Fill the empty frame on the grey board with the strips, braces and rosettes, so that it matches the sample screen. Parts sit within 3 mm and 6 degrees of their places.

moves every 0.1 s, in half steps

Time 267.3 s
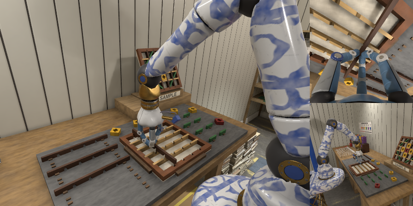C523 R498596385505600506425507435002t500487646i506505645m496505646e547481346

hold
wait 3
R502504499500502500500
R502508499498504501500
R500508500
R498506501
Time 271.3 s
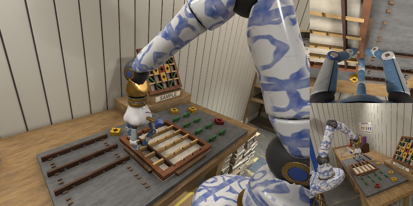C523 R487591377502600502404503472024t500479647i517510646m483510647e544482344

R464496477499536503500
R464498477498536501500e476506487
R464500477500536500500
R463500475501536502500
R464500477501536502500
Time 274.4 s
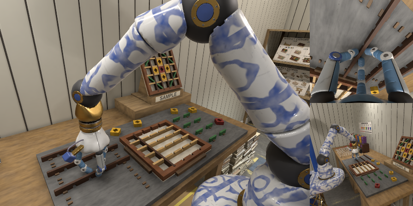C523 R457602357499600501434499576017t500484647i515509647m485508647e520493334

Rt500506500i495497500m504498500
Rt500501500i495497500m505498500
Rt500500499i497498499m505497499
Ri500499499m505496499
Rm505496499
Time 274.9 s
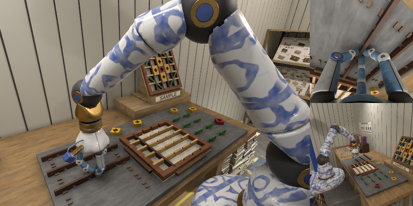C523 R457602357499600501434499576010t500485647i510507647m491506647e520493334

Rt500502499i499499499m500499499
R500496500t500511495i488492493m510493493
R500484500t500520489i477487485m519488485
R502470499t500525485i473484479m525484479
R506460504500504500500
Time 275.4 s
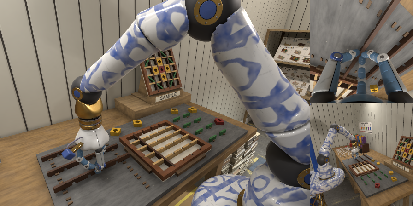C523 R457599357499600501434499576003t500487646i505505644m494505645e522492334

R514458510500512500500t500523486
R523464517500522500500
R534476524497530499500
R540484528497536499500
R542488529498536501500
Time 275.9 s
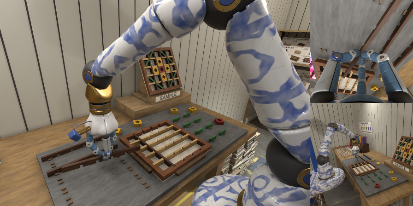C523 R464591362499600500453500588002t500487646i505505644m495505645e529487334

R544490529498536501500
R542494529497536499500
R542496529497536499500
R542498529497534499500
R544498529498534501500
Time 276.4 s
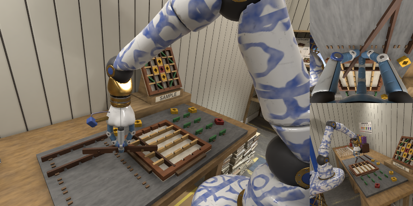C523 R476589370498600498486502599002t500487646i505505644m495505645e535483335

R544498529500536500500
R543498531499536498500
R542500529497534499500
R545500531497534499500
R542498529498534501500
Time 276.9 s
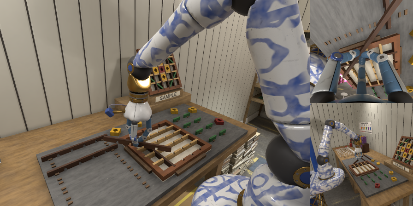C523 R488589379497600497519504598002t500487646i505505644m495505645e540481336

R542500529498536501500
R542502529499536498500
R543504531499534498500
R542504529498534501500
R542506529498536501500
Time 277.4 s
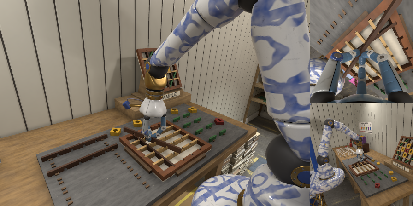C523 R498590386496600496548505588002t500487646i505505644m495505645e544480338

R542510528497536499500
R537516525499532498500
R531520521500528500500
R519518510500522500500
R508516506500514500500
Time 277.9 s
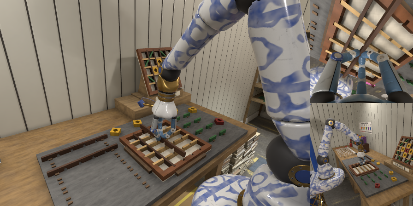C523 R508594393494600496573507568002t500487646i505505644m495505645e544481341

R501510502500506500500
hold
hold
hold
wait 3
R501506502495498504500
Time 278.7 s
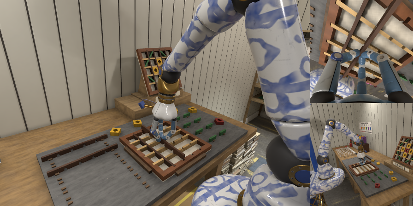C523 R508595393494600496575507566002t500487646i505505644m495505645e543481341

R503512501493498505500
R501510502498498501500
R499506498503500497500
R502502499503500497500
R503502501
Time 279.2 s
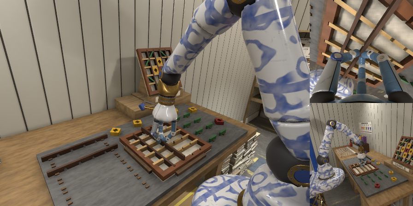C523 R509597394494600495574508566002t500487646i505505644m495505645e542482343

R503502503
R503502503
R501504502501500497500
R497504499504500494500
hold
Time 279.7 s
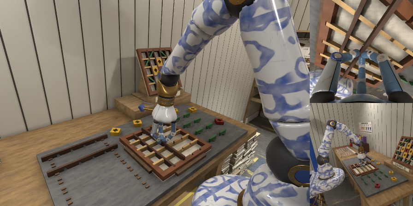C523 R509598394496600496574505567002t500487646i505505644m495505645e541482343

R499500498501500497500
hold
R500500500
hold
hold
Rt500512494i488492491m513492491
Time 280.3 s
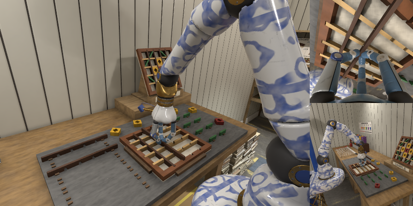C523 R509598394497600497574504567002t500487646i505505644m495505645e541482342

Rt500501500i499500500m501500500
Rt500499500i501500500m499500500
Rt500499500i501501500m499500500
Rt500498499i501500499m498500499
Rt500498499i502501499m498501499
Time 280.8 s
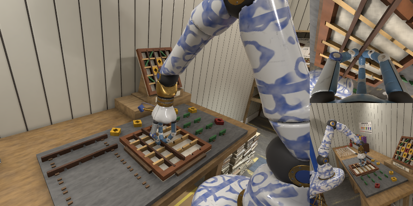C523 R509598394497600497575504567008t500484647i507507645m492507645e541482342

Rt500494499i507503500m492503500
Rt500494500i509503502m492503502
Rt500497501i508503502m492503502
Ri505501502
R500492500i503501501
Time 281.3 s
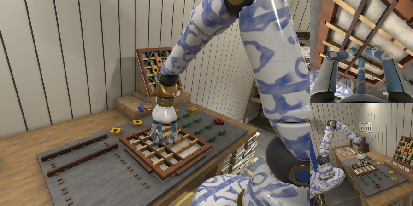C523 R509598394497600497575504567023t500479647i516510646m484510646e541482342

R500480500
R490472497502494499500t500501500i501500500
R471474491502480499500
R455480486500470500500
R448488485500466500500
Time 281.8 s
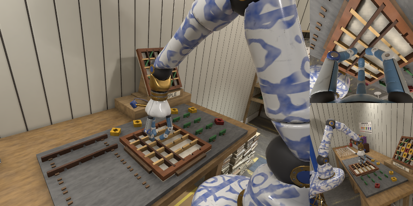C523 R502592391498600497563503578024t500480647i517510646m483510647e542481340

R445492483501464502500
R443494482500464500500
R443496482500462500500
R443498482501462502500
R445500483501464502500e473514495
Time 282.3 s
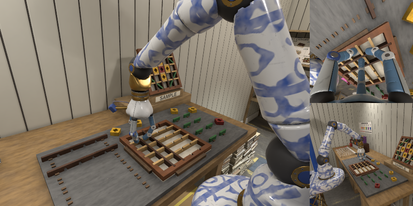C523 R488591387499600497535503594024t500480647i517510646m483510647e536484340

R443500482501464502500
R443500482500464500500
R445500483500464500500
R443500482501464502500
R443500482501462502500
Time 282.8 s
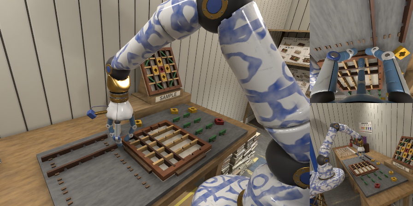C523 R470591381500600498497502600024t500480647i517510646m483510647e528489340

R443500484501462502500
R443502484501464502500
R445502482503464501500
R445502482503464501500
R443506482501462502500
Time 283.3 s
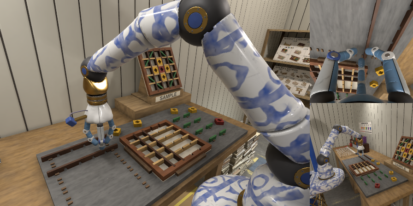C523 R456591377500600499466501594024t500480647i517510646m483510647e520495341

R443510484501462502500
R448514485501464502500
R457518486501470502500
R469520490501474502500
R485520495500482500500
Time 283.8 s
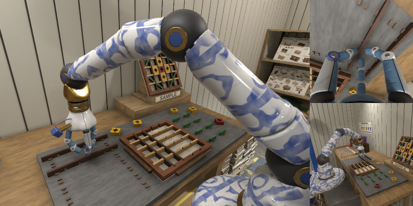C523 R443596373500600500438500578024t500480647i517510646m483510647e512503342

R496514499500490500500
hold
hold
hold
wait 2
R502506499501500502500
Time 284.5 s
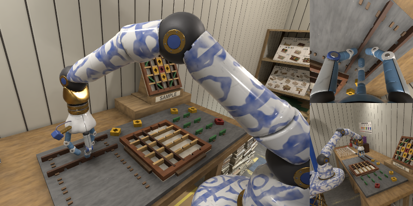C523 R443598373501600500435500576024t500480647i517510646m483510647e511504343

R502512499503500503500
R502514499
R500516500t500503500i498499500m502498500
R500514500t500506500i496498500m504497500
R500508500
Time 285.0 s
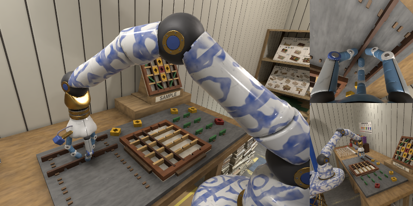C523 R443601373499600501435499576020t500483647i516509647m484509647e511505343

Rt500506500i496498500m504498500
Rt500506500i496498500m505498500
R501500502t500500499i496497500m505497500
Ri496497500m505497500
Ri495496499m505496499
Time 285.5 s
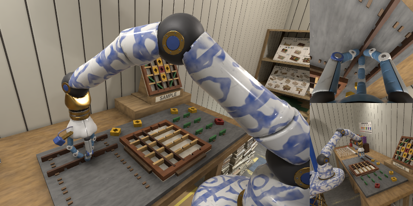C523 R443602373499600501435499576012t500486647i512508647m489507647e511505343

R500500500i500499499m503497499
Rt500510496i490494494m510493494
R500496500t500519491i481488486m520488485
R500484500t500525486i474484479m526484478
R502468499
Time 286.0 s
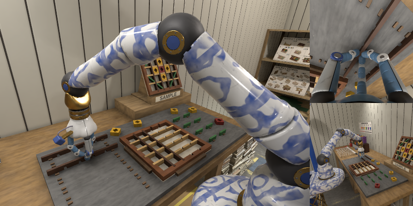C523 R443601373499600501435499576003t500486646i506505645m495505645e511504343

R507460502500504500500
R517458507498510501500
R534464513498522501500
R551472518497532499500
R559482522497536499500
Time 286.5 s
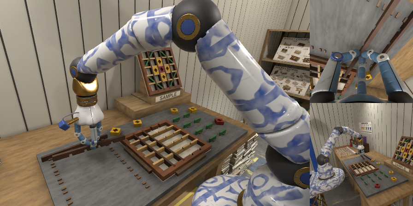C523 R450591375499600500447499585002t500487646i506505645m495505645e518497342

R561488523497536499500
R563492522497536499500
R564494524497536499500
R562498525497536499500
R562500525499536498500
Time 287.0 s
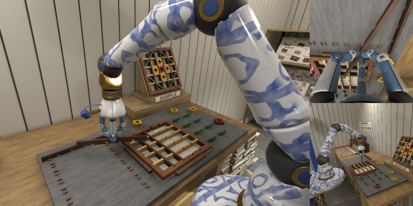C523 R465589381498600499476501597002t500487646i506505645m495505645e528490342

R563498522499536498500
R563498522497536499500
R564500524497536499500
R561500523497536499500
R561498523498536501500
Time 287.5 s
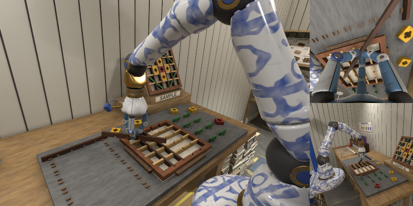C523 R483589388498600497511503599002t500487646i506505645m495505645e536485341

R561498523498536501500
R563500522497536499500
R563502522499536498500
R564502524499536498500
R561502523497534499500
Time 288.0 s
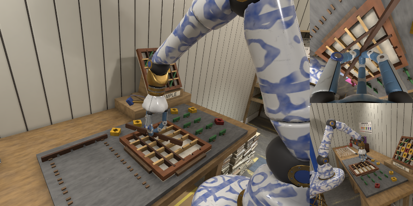C523 R502589395496600497547505588002t500487646i506505645m495505645e543481342

R561506523497536499500
R559510522497536499500
R549516519499530498500
R539520514500524500500
R522520509500518500500
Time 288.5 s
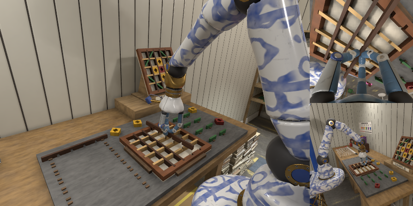C523 R516593401495600496571506570002t500487646i506505645m495505645e546481344

R510518503500512500500
R500510500500506500500
R500502500
hold
hold
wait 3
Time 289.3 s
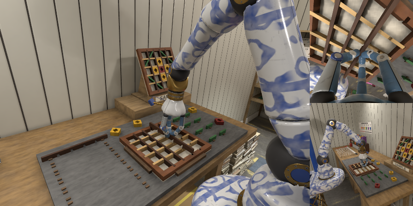C523 R517595401495600497575506566002t500487646i506505645m495505645e545482345

R500504500497502503500
R501510502493502505500
R501510502496502501500
R500506500503500497500
hold
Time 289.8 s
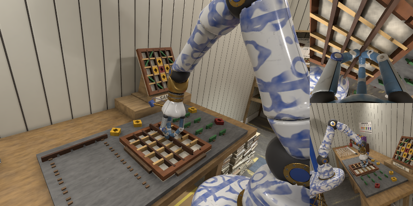C523 R517597401494600494576509565002t500487646i506505645m495505645e544482347

R503502501501500497500
R503502503
R503502503
R503504501501500497500
R499504498503500497500
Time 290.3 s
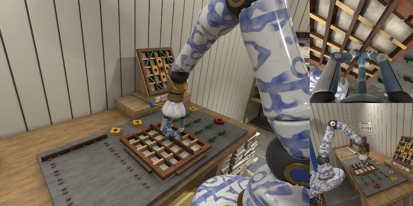C523 R518598401496600496576506565002t500487646i506505644m495505645e544483347

R497504499503500497500
R499504498503500497500
hold
hold
hold
